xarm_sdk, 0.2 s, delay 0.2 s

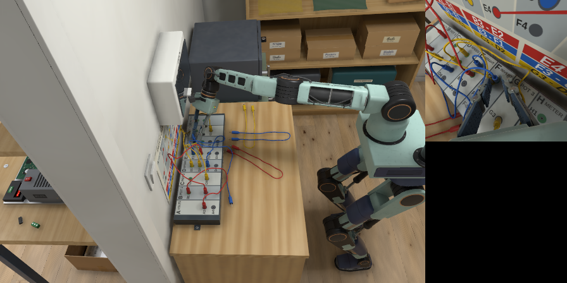R 763 -99 834, 33 47 -82, 81 -58 0, 28. Base. Camera 506 942 2005, 12 -65 -75, -99 -7 -10
arm.set_servo_cartesian([762.7, -98.6, 834.1, -179.8, -34.7, 54.4])
arm.set_gripper_position(171)
base.move(0.0, 0.0, 0.0)

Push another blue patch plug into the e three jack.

arm.set_servo_cartesian([731.3, -108.5, 874.0, -181.8, -34.8, 58.5])
base.move(0.0, 0.1, 0.0)
